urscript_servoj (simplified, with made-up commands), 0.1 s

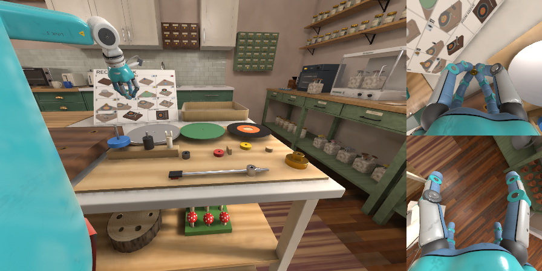R joints 39 78 -14 128 -110 99 -11, 437 -390 215, 47 -12 -87, -47 -87 -14, 126, tips 0 -73 123, 72 0 123, 0 72 123, -72 0 123. L joints -41 87 44 104 -112 76 -32, 320 701 158, 29 40 -87, 81 -58 0, 9, tips 0 11 123, 12 0 123, 0 -11 123, -10 0 123. Torso joints 418. Base. Head 47 23. Camera 140 67 226, 63 67 -39, 73 -69 0
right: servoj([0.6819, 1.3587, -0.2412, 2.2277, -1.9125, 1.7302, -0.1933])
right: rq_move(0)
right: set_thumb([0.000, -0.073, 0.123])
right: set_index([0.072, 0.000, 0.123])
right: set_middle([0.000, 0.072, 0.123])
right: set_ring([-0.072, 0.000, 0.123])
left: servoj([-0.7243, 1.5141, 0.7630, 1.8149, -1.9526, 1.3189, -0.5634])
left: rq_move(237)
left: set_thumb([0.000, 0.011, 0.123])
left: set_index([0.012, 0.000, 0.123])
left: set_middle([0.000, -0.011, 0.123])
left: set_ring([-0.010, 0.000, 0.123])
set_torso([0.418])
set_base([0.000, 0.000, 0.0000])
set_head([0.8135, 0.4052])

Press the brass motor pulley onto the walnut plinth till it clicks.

right: servoj([0.6814, 1.3583, -0.2418, 2.2274, -1.9134, 1.7293, -0.1935])
left: servoj([-0.7322, 1.4987, 0.7985, 1.8402, -1.9942, 1.3299, -0.5554])
left: rq_move(255)
left: set_thumb([0.000, 0.003, 0.118])
left: set_index([0.000, 0.000, 0.116])
left: set_middle([0.000, 0.002, 0.115])
left: set_ring([0.002, 0.000, 0.115])
set_base([0.000, 0.000, -0.0001])
set_head([0.8106, 0.4052])
